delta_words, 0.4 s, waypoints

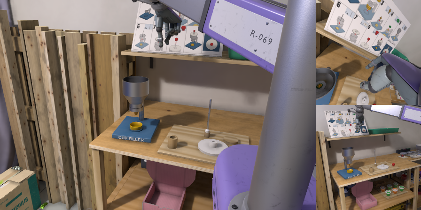R 29 97 919, 0 100 0, 57 0 82, 22, tips 15 23 126, 23 79 124, 5 42 112, -9 32 78, -18 32 70. Camera 1300, 1 36 93, 100 -3 0

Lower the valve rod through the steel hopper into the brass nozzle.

R right 0 open 43t502467496i493524495m501495476r500500500l500501500
